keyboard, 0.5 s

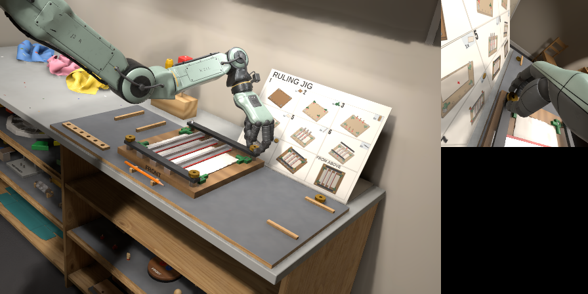R 173 566 1258, 0 100 1, 64 1 -77, 22, tips 20 36 148, 31 77 150, 8 77 149, -13 51 68. Base. Camera 1406, 5 42 91, 99 -12 0

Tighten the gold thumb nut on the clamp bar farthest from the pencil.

> r3 s1 q31 z6 thumb 0 -5 0 index 0 5 0 middle 0 5 0
